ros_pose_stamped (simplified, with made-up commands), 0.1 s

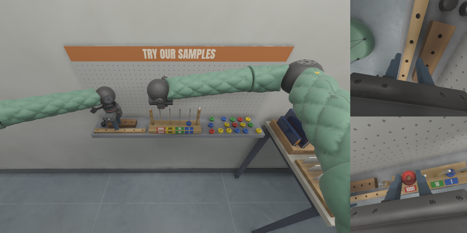R 736 64 186, 58 -1 -82, 0 -100 1, 31. L 704 328 59, 0 -1 -100, 100 -1 0, 34. Base. Head 0 44. Camera 147 5 671, 72 -1 -70, -1 -100 0
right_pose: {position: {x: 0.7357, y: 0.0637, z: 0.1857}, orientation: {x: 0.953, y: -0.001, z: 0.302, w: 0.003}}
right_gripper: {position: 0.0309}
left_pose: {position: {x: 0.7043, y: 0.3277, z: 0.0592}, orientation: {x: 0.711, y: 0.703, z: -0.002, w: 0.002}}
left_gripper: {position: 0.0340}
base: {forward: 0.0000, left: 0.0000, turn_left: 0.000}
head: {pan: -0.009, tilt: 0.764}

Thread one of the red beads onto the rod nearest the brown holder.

right_pose: {position: {x: 0.7351, y: 0.0829, z: 0.1851}, orientation: {x: 0.953, y: -0.001, z: 0.303, w: 0.001}}
right_gripper: {position: 0.0241}
left_pose: {position: {x: 0.7055, y: 0.3302, z: 0.0593}, orientation: {x: 0.709, y: 0.706, z: -0.003, w: 0.002}}
base: {forward: 0.0001, left: 0.0000, turn_left: 0.000}
head: {pan: -0.007, tilt: 0.763}
